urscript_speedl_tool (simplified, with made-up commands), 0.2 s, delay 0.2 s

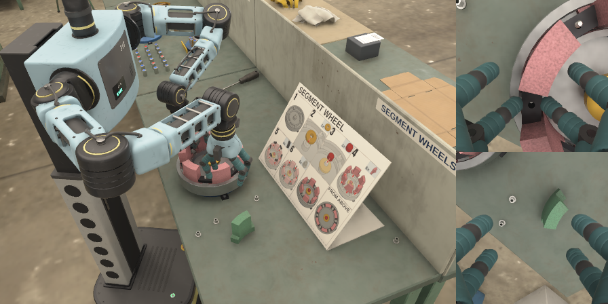R -52 715 742, 0 100 0, 93 0 -37, 69, tips 19 -42 131, 19 43 131, -19 42 131, -19 -43 131. L -170 818 1020, 16 96 21, 76 1 -65, 60, tips 19 39 132, 19 -37 131, -19 -16 131, -19 16 131. Base. Camera 919, -5 65 76, 100 7 0

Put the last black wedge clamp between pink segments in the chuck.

right: speedl(in_tool([0.000, 0.000, 0.000, 0.00, 0.00, 0.00]), a=5)
right: rq_move(98)
right: set_thumb([0.000, 0.000, 0.000])
right: set_index([0.000, 0.000, 0.000])
right: set_middle([0.000, 0.000, 0.000])
right: set_ring([0.000, 0.000, 0.000])
left: speedl(in_tool([-0.008, 0.002, 0.023, 0.00, 0.00, 0.00]), a=5)
left: rq_move(117)
left: set_thumb([0.000, 0.000, 0.000])
left: set_index([0.000, 0.000, 0.000])
left: set_middle([0.000, 0.000, 0.000])
left: set_ring([0.000, 0.000, 0.000])
set_base([0.000, 0.000, 0.00])
